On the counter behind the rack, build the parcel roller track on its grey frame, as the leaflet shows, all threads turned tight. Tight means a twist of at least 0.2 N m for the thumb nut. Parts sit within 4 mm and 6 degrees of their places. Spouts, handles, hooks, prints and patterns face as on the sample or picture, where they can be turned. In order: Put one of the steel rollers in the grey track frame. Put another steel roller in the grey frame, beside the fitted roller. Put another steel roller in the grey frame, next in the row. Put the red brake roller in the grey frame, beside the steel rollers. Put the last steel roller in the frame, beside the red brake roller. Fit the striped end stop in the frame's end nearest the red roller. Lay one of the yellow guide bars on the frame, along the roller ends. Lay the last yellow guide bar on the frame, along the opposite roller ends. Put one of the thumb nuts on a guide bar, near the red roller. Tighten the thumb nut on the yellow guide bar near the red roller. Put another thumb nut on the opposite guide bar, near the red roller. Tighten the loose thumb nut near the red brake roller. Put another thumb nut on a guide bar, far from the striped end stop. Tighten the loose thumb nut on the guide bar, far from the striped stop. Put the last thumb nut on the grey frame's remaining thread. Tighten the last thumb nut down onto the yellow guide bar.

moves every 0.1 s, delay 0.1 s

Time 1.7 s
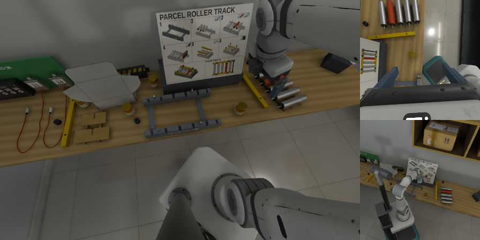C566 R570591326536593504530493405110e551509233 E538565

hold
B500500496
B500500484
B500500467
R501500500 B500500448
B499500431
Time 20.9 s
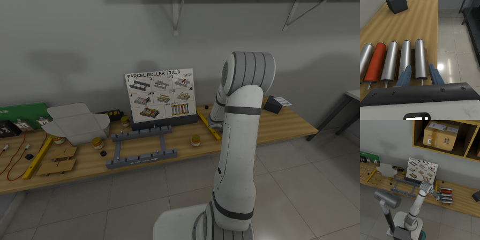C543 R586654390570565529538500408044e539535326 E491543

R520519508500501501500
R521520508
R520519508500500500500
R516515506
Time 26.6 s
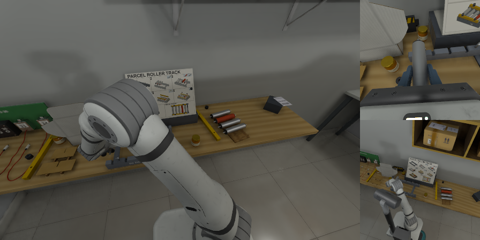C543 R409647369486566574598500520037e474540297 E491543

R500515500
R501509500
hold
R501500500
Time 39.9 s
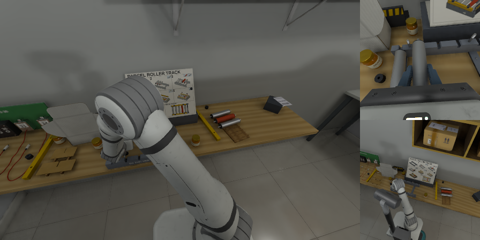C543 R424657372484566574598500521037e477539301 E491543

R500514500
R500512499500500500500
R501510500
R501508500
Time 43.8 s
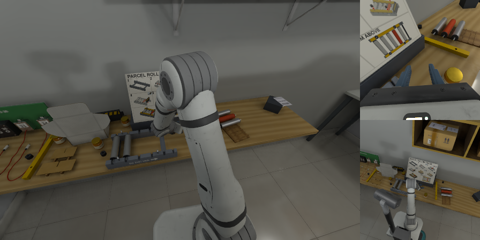C543 R507646398546559567582500443044e504532314 E491543

R552507514500514500500
R552508513501514500500
R552508513501515499500
R551507513500515499500
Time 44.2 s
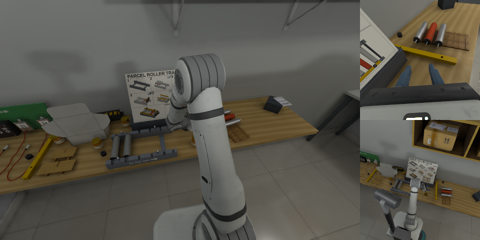C543 R531649404560558555568500427044e511535323 E491543

R551508513500514500500
R551508512501513500500
R549508511501513500500
R544507510500512499500
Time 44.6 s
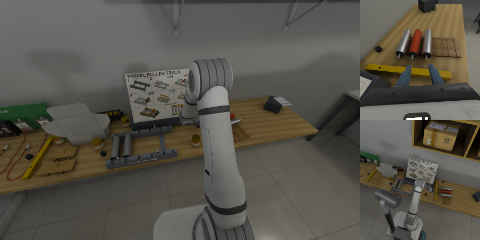C543 R553653409570558542551500414044e519540332 E491543

R534505508500510499500
R524504505501507500500
R514502502501504500500
R507501501
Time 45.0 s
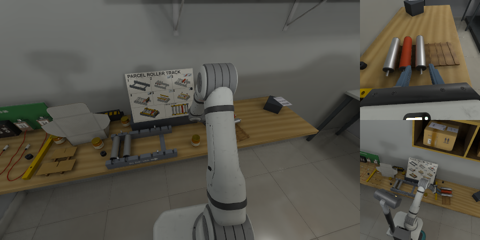C543 R567655412575557532539500408044e526545338 E491543

R503500501
hold
hold
hold
R505504502
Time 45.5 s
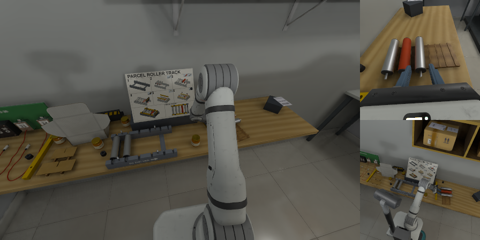C543 R568656413576557532538500408044e527546339 E491543

R511508505500501500500
R517513507
R521516509
R523517509
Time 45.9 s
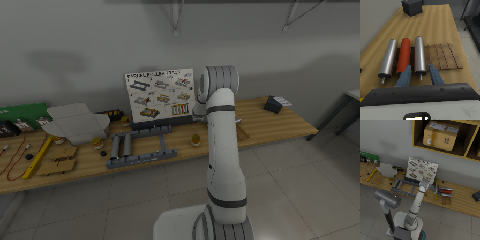C543 R571658414576557531538500407044e529549342 E491543

R521516509
R516513507
R512509505500500500500
R508506503
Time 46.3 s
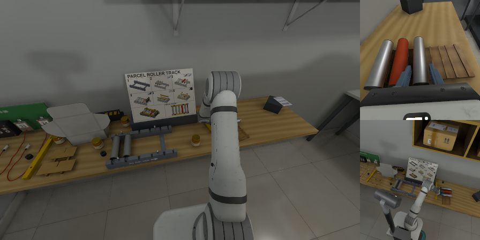C543 R581666418576557531538500407044e534555347 E491543

R505503502
hold
hold
hold
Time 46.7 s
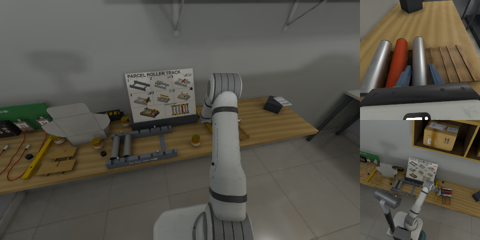C543 R584668419576557531537500407044e536556348 E491543

R500500500500500500460
R500500500500500500460
R500500500500500500460
hold
hold
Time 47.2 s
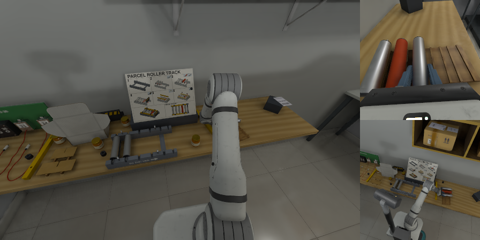C543 R584668419576557531537500407037e536556348 E491543

hold
R500492500
R499484499
R496473498500499500500
R491466496500497500500
R476469491500493500500
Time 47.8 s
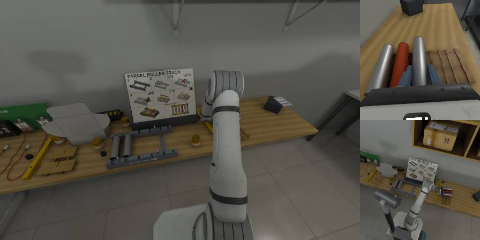C543 R583661419576558531538500408037e535552345 E491543

R460476487500489500500
R452484485500487499500
R450489484500486499500
R450491484499486500500
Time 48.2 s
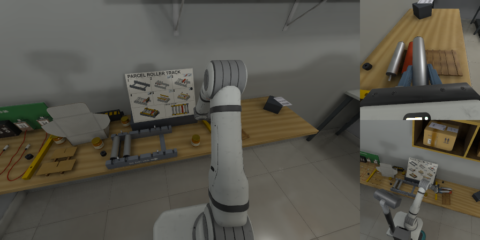C543 R568650414570557542551500414037e529541334 E491543

R450491484499486501500
R449492484500486500500
R449493483500486500500
R449494483500485500500
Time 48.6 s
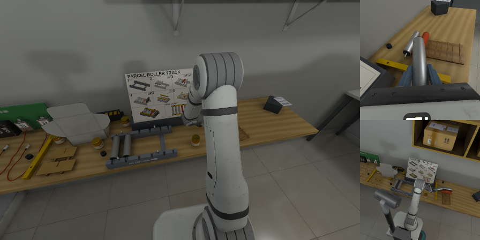C543 R546647407560557556569499427037e520534324 E491543

R449494483500485500500
R449494483500486500500
R449495482500486500500
R449495482500486501500
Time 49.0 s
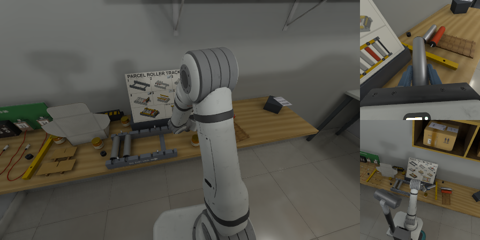C543 R526644401548557566581499442037e513530315 E491543

R449495482500485501500
R448495482500485500500
R448495482500485500500
R448496482500485500500
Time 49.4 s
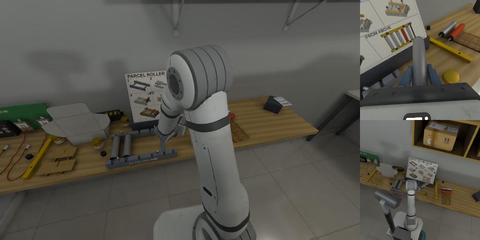C543 R500642392530557576593499464037e508527307 E491543

R448497481500485501500
R448498480500485501500
R448499480500485500500
R449500480500485500500
